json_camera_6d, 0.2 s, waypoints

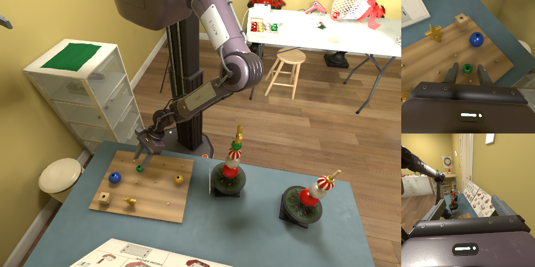R -533 -249 472, 86 44 -26, -50 60 -62, 110. L -246 112 801, -52 81 27, -66 -58 47, 45. Base. Camera 765, 1 -63 -78
{"right": {"position": [-0.533, -0.249, 0.472], "rotation": [0.117, -0.663, -0.739, -0.499, 0.604, -0.621], "gripper": 0.110}, "left": {"position": [-0.246, 0.112, 0.801], "rotation": [-0.541, -0.063, -0.839, -0.662, -0.583, 0.471], "gripper": 0.045}, "base": [0.000, 0.000, 0.000]}

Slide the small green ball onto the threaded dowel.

{"right": {"position": [-0.533, -0.249, 0.472], "rotation": [0.116, -0.664, -0.739, -0.499, 0.604, -0.621], "gripper": 0.110}, "left": {"position": [-0.249, 0.121, 0.808], "rotation": [-0.541, -0.062, -0.839, -0.662, -0.583, 0.471], "gripper": 0.045}, "base": [0.000, 0.000, 0.000]}
